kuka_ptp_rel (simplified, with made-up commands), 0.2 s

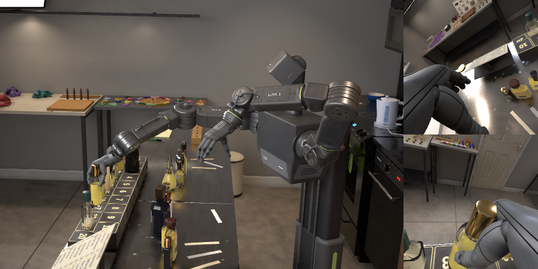R joints 94 32 -109 59 63 -54 105, 743 -273 1090, 32 27 -91, 60 -80 -3, 36, tips 12 14 104, 17 62 105, 3 64 106, -10 59 103, -24 59 92. L joints -17 136 44 124 102 -61 67, 448 172 1307, 0 0 -100, -100 0 0, 81, tips 13 10 103, 18 -89 104, 3 -89 105, -11 -90 102, -24 -88 86. Torso joints 838. Base. Camera 1060 1531 1810, -37 -89 -28, -92 38 2

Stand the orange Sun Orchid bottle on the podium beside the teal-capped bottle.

R: PTP_REL {A1 -2.53, A2 -2.33, A3 0.49, A4 -4.02, A5 -0.42, A6 1.73, A7 -0.43}
R: GRIP(21.3)
R: SET_thumb({thumb_x 0.1, thumb_y -2.6, thumb_z 0.1})
L: PTP_REL {A1 0.09, A2 -0.06, A3 0.00, A4 0.10, A5 0.00, A6 -0.03, A7 0.04}
